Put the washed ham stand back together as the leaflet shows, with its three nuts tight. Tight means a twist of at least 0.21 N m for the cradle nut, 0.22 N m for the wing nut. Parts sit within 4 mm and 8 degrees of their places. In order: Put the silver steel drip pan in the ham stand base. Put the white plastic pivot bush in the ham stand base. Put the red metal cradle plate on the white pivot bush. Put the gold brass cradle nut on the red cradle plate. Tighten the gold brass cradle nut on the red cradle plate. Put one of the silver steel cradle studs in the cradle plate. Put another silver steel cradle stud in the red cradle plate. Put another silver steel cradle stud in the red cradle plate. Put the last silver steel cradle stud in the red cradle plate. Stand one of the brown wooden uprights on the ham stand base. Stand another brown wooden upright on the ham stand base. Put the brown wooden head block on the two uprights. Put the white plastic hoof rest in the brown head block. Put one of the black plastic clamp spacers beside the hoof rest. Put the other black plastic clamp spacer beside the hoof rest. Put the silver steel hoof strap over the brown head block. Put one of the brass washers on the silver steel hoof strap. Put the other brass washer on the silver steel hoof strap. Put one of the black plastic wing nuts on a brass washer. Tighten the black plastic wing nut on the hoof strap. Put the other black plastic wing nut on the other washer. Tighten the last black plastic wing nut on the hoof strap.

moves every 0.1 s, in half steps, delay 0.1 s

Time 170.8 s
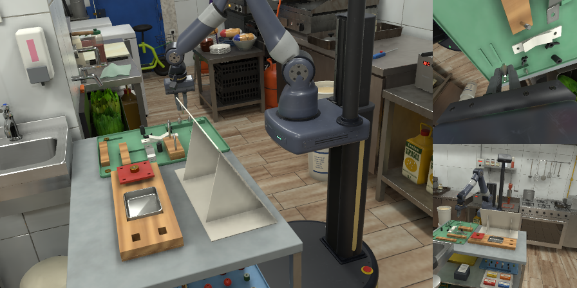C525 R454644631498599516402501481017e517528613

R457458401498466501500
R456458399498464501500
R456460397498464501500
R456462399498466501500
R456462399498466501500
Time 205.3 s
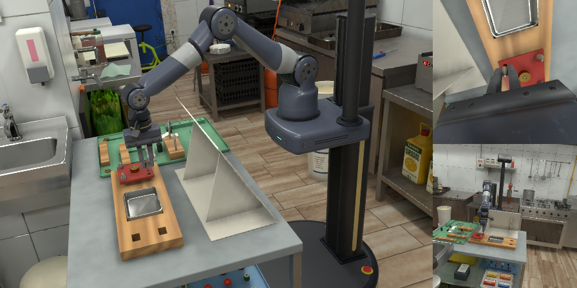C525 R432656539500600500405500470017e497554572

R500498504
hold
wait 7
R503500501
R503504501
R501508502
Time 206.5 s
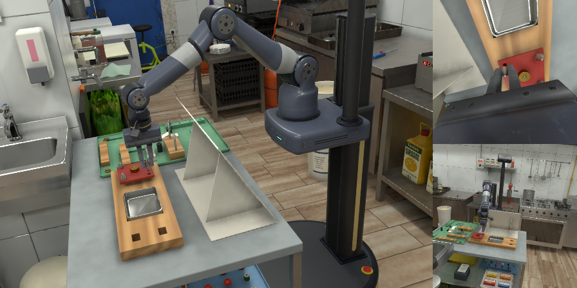C525 R432656539500600500405500470017e497554572

R501508502
R501506502498500501500
R503504501
R502502504
R501502502
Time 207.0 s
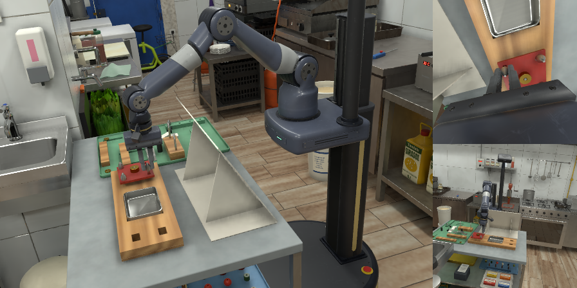C525 R432658539500600499405500470017e497555572

R501504502
R501504502
R501504502
R503506501
R503508501
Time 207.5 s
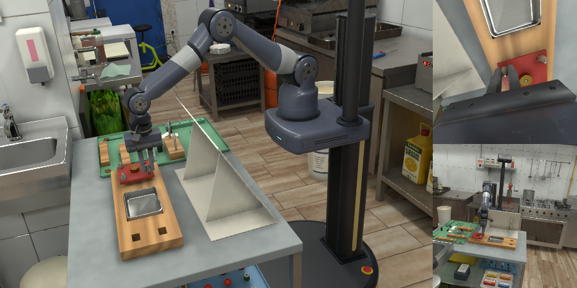C525 R431659539500600499405499470017e496555572

R501510502
R501510502
R502508504
R502506504
R501498502
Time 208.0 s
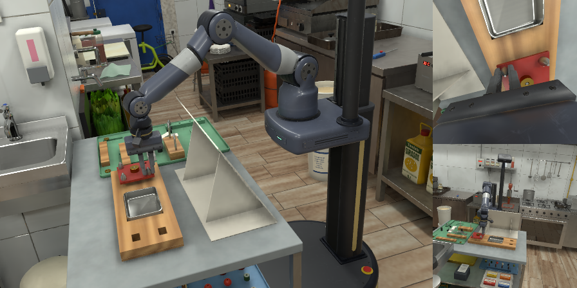C525 R431662539500600499405499470017e496557571

hold
hold
hold
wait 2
R501498502500500500515
R502498504500500500513
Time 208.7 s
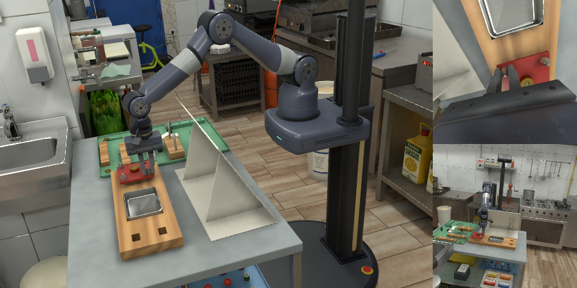C525 R431662539500600499405500470017e496557571

R503498503
hold
hold
R501494502
R501484502
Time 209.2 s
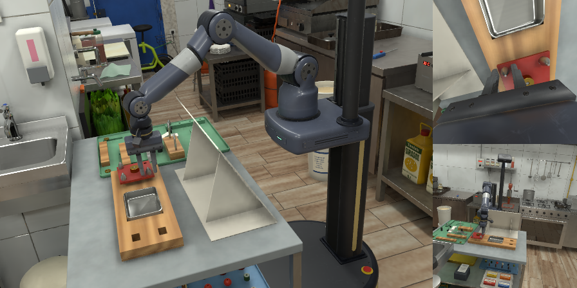C525 R432662539500600499405500470030e496557571

R501472502
R501464502
R501466502
R503472503
R503484503
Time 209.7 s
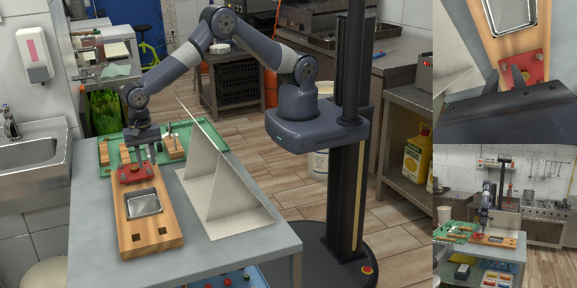C525 R431654539500600499405500470030e497553572

R501494502
hold
hold
R503486512
R503472525500500500510
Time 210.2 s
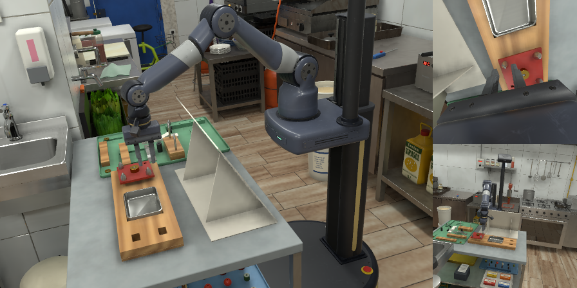C525 R432653539500600499405500470030e498553573

R504454542
R504440557
R505422574
R507416587
R506420596
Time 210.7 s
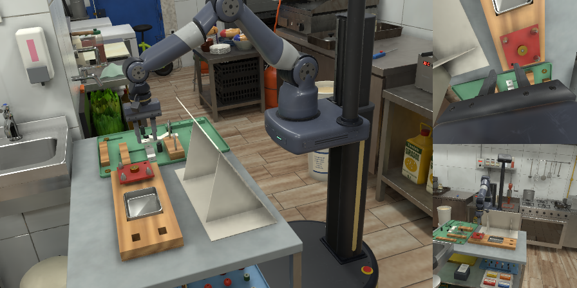C525 R432637554500600499405499470040e503543581

R506434600
R507460607
R506490611
R505518614502502499500
R505538614
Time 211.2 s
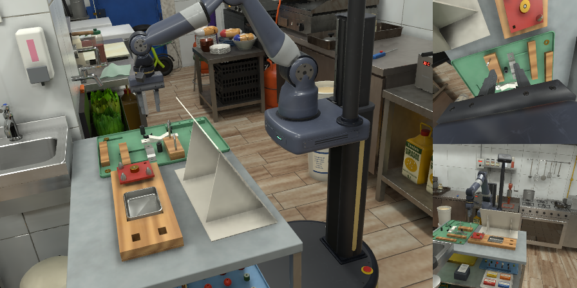C525 R434626583500600499405500470040e510533596

R504552617
R505556614
R505560614
R505558614
R506558616
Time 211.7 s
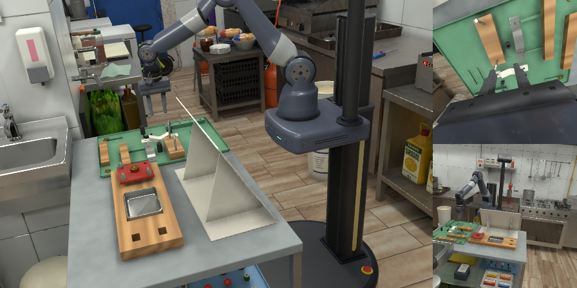C525 R435639612500600499404500471040e506535609

R506556611501502502500
R505554608
R505550599
R505544588
R504536573
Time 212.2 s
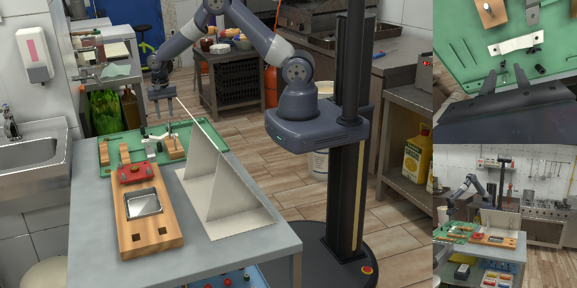C525 R436655642500600499404500472040e500543624

R504528557
R503518540
R503512525
R502506514
R501502508
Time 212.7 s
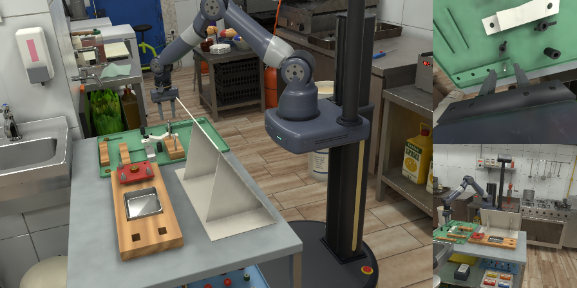C525 R437663656500600499404499472040e497549632

hold
hold
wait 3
R503500497
hold
R501498497
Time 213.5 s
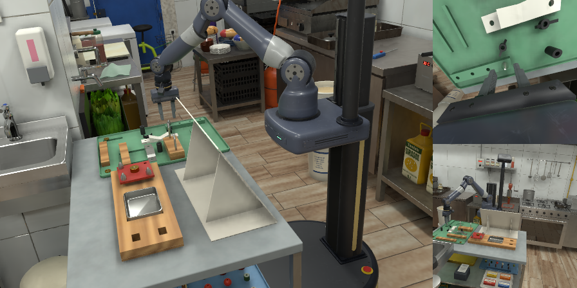C525 R437663656500600499404499472040e497549633

hold
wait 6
R502500499500500500493
R502502499
R503504501500500500493
R503508501
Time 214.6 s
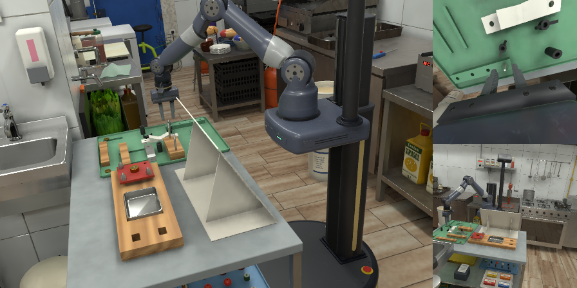C525 R437663656500600499404500472033e497549633

R503510501502502499500
R500510500
R500508500
R502510499500500500497
R502510499
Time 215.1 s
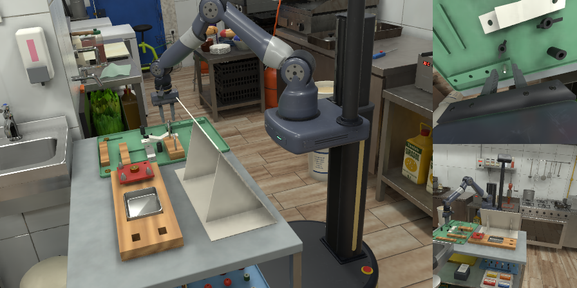C525 R437666656500600500404500473033e496551633

R502510499
R502510499
R503510501
R503508501
R502508499
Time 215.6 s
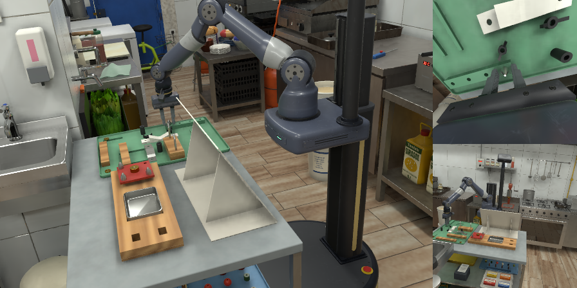C525 R437670656500600500404500473030e495553633

R502508499
hold
R502498499
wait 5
R501498502500500500493
hold
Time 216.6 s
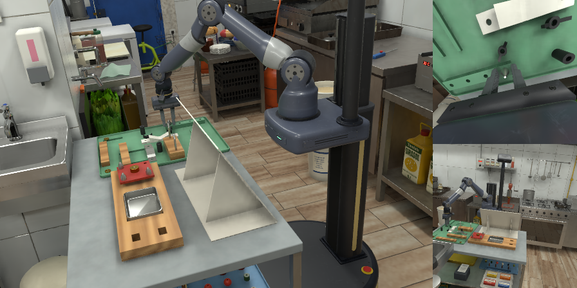C525 R437671656500600500404500473030e494553633

R502500499
R502500499498500501493
hold
R503498501500500500493
hold
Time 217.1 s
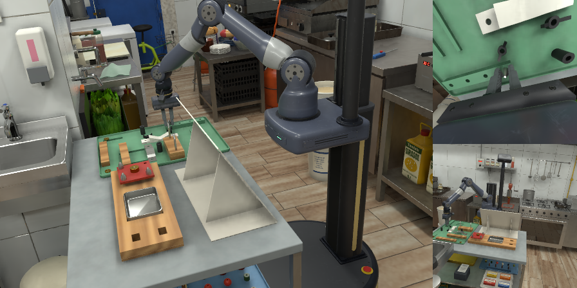C525 R437671656500600499404500473018e494553634

R502498499501500502493
hold
R502498499500500500500
hold
hold
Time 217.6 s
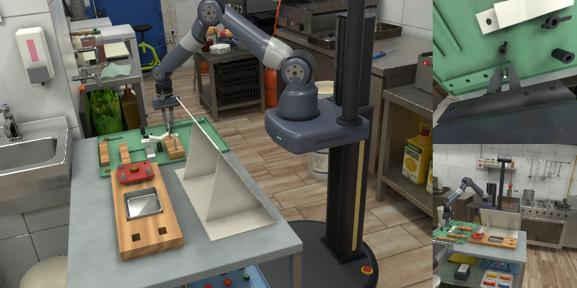C525 R437671656500600500404500472017e494553634

R502494499
R502486499
R502476499
R501468497
R500458489
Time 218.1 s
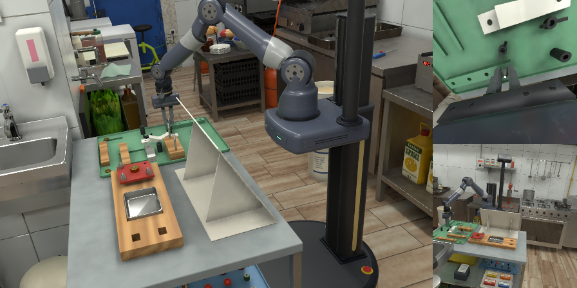C525 R437668656500600500404500472017e495552633

R500452476
R497446455
R495446436
R491444416
R491444403
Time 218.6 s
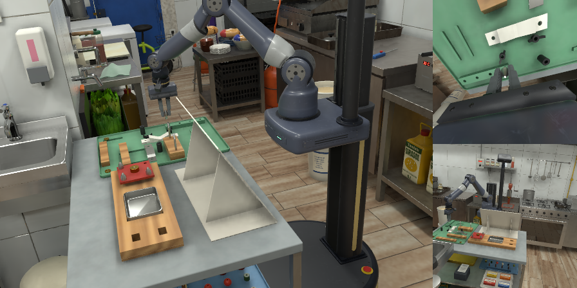C525 R436655647500600500404500472017e500544627

R491444397500498500500
R491448397
R490458395
R490470390
R488480387
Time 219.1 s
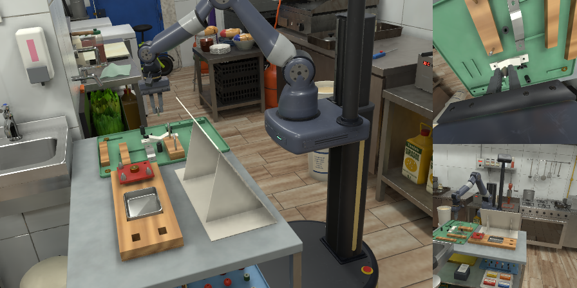C525 R433642622500600500404500472017e504537612

R489490389
R488494387497498499500
R489498389
R491508392
R491522397
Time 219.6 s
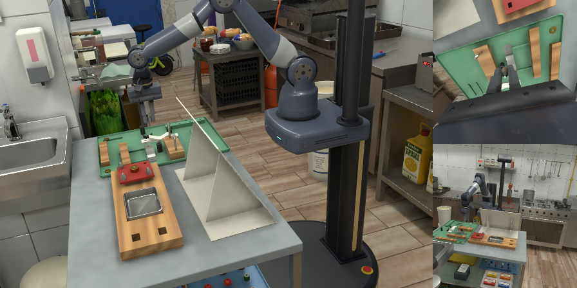C525 R429638591501600500404500471017e502539598

R490534410
R492542429
R494546443
R497546455
R499538468
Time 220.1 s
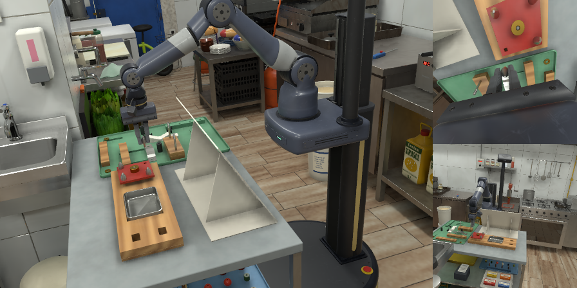C525 R426649565501600500404501471017e497548586

R498530477
R498518486
R500512491
R503504497
hold
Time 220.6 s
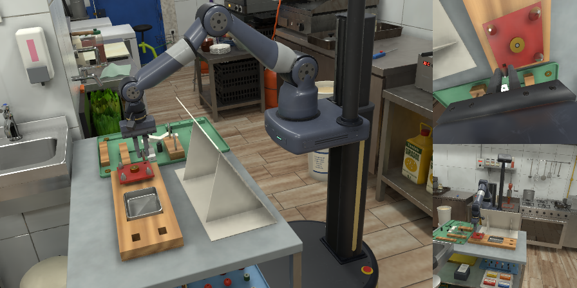C525 R425656558501600500404500471017e494553582

R501498502
hold
hold
hold
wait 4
R503500501501498502500
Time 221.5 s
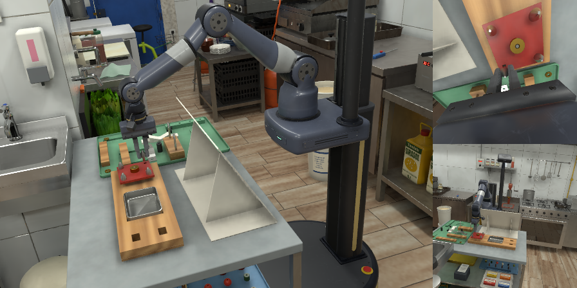C525 R425657558501600499404500471017e494553582

R503504503
R503506503498500501500
R503508503498500501500
R503506501
R503504501
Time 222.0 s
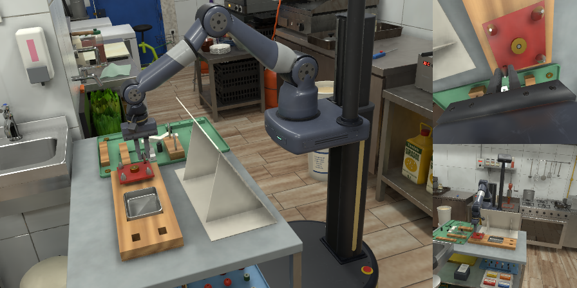C525 R426658558500600499405499470017e494553582

R501502502
R501502502
R501504502
R501504502
R501506502
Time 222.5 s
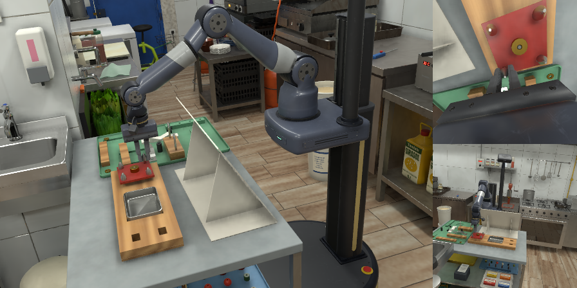C525 R426660558500600499405499470017e493554582

R503506501
R503508501
R503508501
R501508502
R501508502
